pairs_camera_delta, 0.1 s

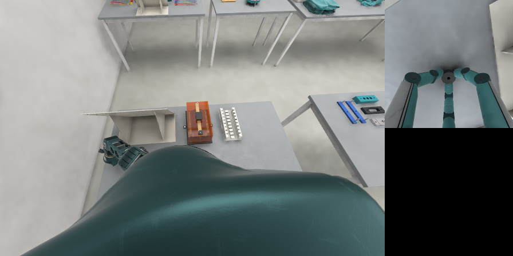R -448 211 853, 8 40 91, 77 -60 20, 24, tips 0 -22 152, 17 10 153, -17 10 153. Base. Camera 1674, 0 -46 -89

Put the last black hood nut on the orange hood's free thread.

position x=+0 y=-4 z=-7 rotation rx=+0.0 ry=-0.1 rz=-0.2 grip=-16 thumb thumb_x=+0 thumb_y=+10 thumb_z=-5 index index_x=-14 index_y=-9 index_z=-8 middle middle_x=+14 middle_y=-9 middle_z=-7 | base forward=+0 left=+0 turn_left=+0.0
